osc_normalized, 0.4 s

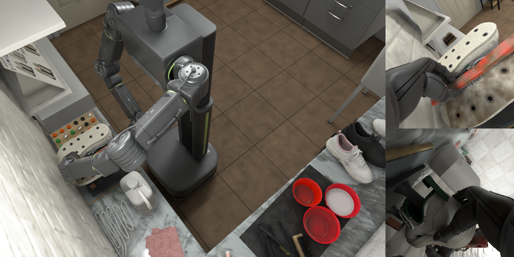R 374 33 124, 100 -4 7, 4 100 0, 73, tips 13 -3 105, 18 81 106, 4 83 105, -10 83 102, -23 79 90. L 523 5 196, -5 0 -100, 4 100 0, 14, tips 15 -26 105, 20 -51 105, 6 -52 105, -9 -36 47, -18 -35 43. Base. Camera 450 637 1271, -32 -37 -87, -76 65 0

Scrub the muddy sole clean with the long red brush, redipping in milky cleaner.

[0.004, -0.001, 0.003, 0.000, 0.000, 0.000, -0.29, 0.002, 0.113, 0.016, -0.007, -0.084, 0.006, 0.000, -0.036, 0.000, 0.000, -0.039, -0.003, -0.001, 0.003, -0.004, 0.000, 0.000, 0.000, 0.000, 0.000, 0.000, 1.00, 0.000, 0.000, 0.000, 0.000, 0.000, 0.000, 0.000, 0.000, 0.000, 0.000, 0.000, 0.000, 0.000, 0.000, 0.000, 0.000, 0.000, 0.000]
